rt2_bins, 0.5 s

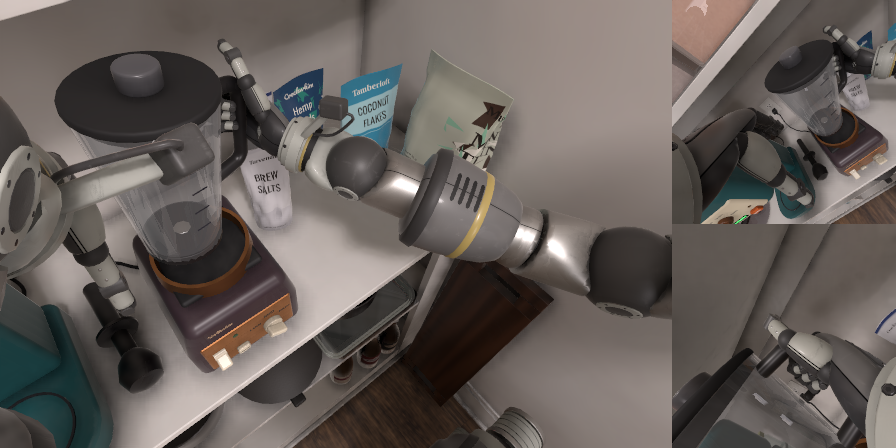R 702 125 356, 34 91 25, 94 -34 -3, 0, tips 68 67 60, 17 35 54, 4 35 54, -8 32 50, -22 32 83. L 538 263 398, 0 0 -100, -100 0 0, 81, tips 13 10 103, 18 -89 104, 3 -89 105, -11 -90 102, -24 -88 86. Camera 312 223 652, 45 -36 -82, -61 -79 1

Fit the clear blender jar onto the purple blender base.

0 130 131 128 128 128 129 255 128 128 128 128 128 128 128 128 128 128 128 128 128 128 128 128 128 128 128 128 128 0 128 128 128 128 128 128 128 128 128 128 128 128 128 128 128
